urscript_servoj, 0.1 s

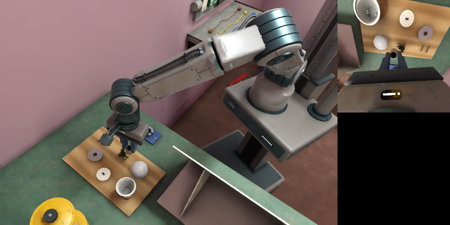R joints -20 48 -39 87 33 58 -62, 636 -45 92, -1 0 -100, 57 -82 -1, 21. Torso joints 494. Camera 791 342 738, -39 -53 -75, -85 52 9
servoj([-0.3479, 0.8365, -0.6752, 1.5100, 0.5817, 1.0124, -1.0887])
rq_move(207)
set_torso([0.494])

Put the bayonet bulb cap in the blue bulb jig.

servoj([-0.3620, 0.7937, -0.7142, 1.6386, 0.6016, 0.9510, -1.0055])
rq_move(238)
